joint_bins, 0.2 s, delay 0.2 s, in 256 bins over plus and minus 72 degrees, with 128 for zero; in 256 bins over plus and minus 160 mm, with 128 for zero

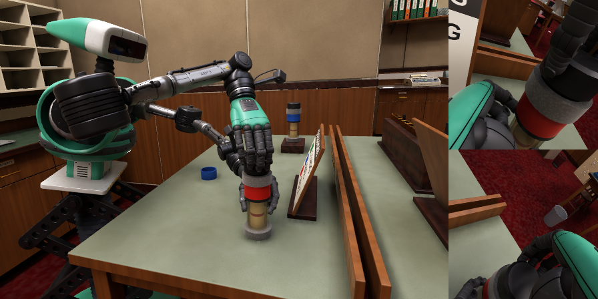R joints 124 66 -99 107 68 -116 116, 503 -385 983, 2 1 -100, 9 -100 -1, 50, tips 15 14 124, 22 78 125, 4 81 125, -12 73 122, -28 74 109. L joints 87 -14 -93 56 69 -17 79, 498 -382 865, -31 -80 -50, -93 36 1, 27, tips 15 -18 124, 14 -76 125, 6 -45 63, -10 -43 56, -22 -42 51. Torso joints 170. Base. Camera 383 -944 1171, 8 96 -27, 99 -10 -6

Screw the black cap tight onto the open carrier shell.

139 114 106 113 151 128 153 95 128 128 128 128 128 128 128 128 128 128 128 128 128 128 128 128 128 128 128 127 128 128 33 128 128 128 128 128 128 128 128 128 128 128 128 128 128 128 128 128 128 128
